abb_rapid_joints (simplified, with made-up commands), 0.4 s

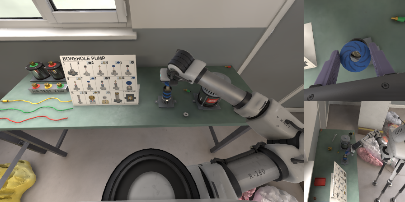R joints 82 92 -74 132 -105 77 51, 701 -100 206, 58 0 -81, 0 -100 0, 50. Torso joints 610. Base. Camera 247 -1 596, 63 -1 -78, -2 -100 0
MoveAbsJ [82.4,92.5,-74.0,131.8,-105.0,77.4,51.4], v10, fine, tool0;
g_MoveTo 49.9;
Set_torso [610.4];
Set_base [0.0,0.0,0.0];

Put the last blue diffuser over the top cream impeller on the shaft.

MoveAbsJ [79.7,91.8,-76.7,128.6,-107.9,76.0,51.0], v80, fine, tool0;
g_MoveTo 40.1;
Set_base [0.1,0.0,0.0];
